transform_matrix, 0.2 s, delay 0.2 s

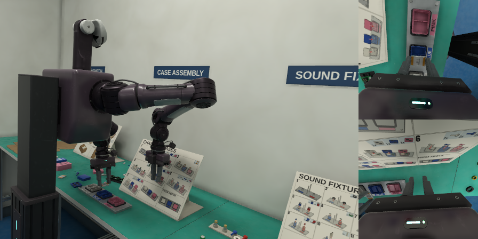R 320 -201 149, 0 0 -100, 1 -100 0, 23. L 212 43 78, 0 -20 -98, -100 -1 0, 40. Base. Camera -439 -958 550, 76 64 -12, 65 -75 8
right matrix: 1.000 0.008 -0.004 0.320 0.008 -1.000 -0.001 -0.201 -0.005 0.001 -1.000 0.149; gripper: 0.023
left matrix: 0.006 -1.000 -0.002 0.212 -0.979 -0.005 -0.204 0.043 0.204 0.003 -0.979 0.078; gripper: 0.040
base: 0.000 0.000 0.000

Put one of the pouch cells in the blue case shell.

right matrix: 1.000 0.008 -0.005 0.320 0.008 -1.000 -0.002 -0.201 -0.005 0.002 -1.000 0.149
left matrix: 0.006 -1.000 -0.002 0.212 -0.979 -0.006 -0.205 0.050 0.205 0.003 -0.979 0.049; gripper: 0.037
base: 0.000 0.000 -0.001
